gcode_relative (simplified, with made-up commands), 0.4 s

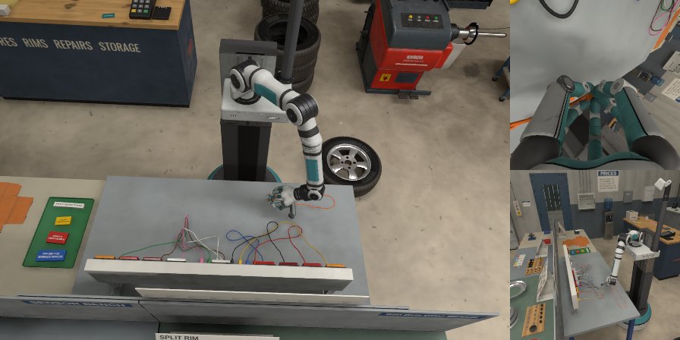R 431 150 921, -13 -76 -64, -67 -41 62, 6, tips 0 -16 144, 8 -6 140, 5 6 140, -5 8 140, -16 2 143. Base. Camera 1224 48 2393, -55 1 -84, -4 100 4

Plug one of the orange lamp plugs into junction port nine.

G91 G1 X5.0 Y-27.8 Z20.7 A-0.1 B0.1 C2.8 S0.0
M100 (thumb) 0.0 2.3 -1.7
M100 (index) -3.4 0.8 -2.8
M100 (middle) -1.4 -2.5 -2.0
M100 (ring) 1.9 -2.0 -2.0
M100 (little) 4.1 0.2 -3.1
